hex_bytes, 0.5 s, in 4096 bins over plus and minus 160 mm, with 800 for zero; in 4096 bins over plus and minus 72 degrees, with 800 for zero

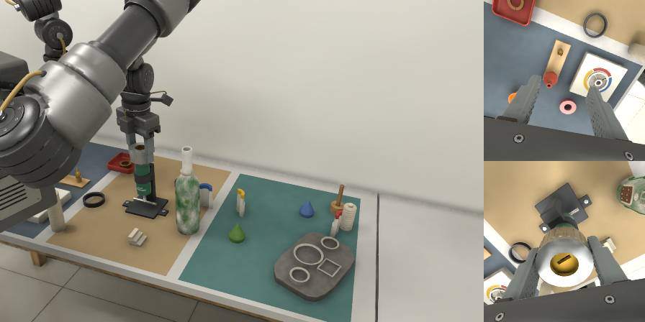R -234 529 908, 0 100 0, 80 0 -60, 55. L -448 460 1007, 0 100 0, -16 0 -99, 55. Base. Camera 710, 3 51 86, 100 -5 0

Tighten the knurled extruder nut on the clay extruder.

8027FF8047FD803DF99668008008008008008007F2800800800
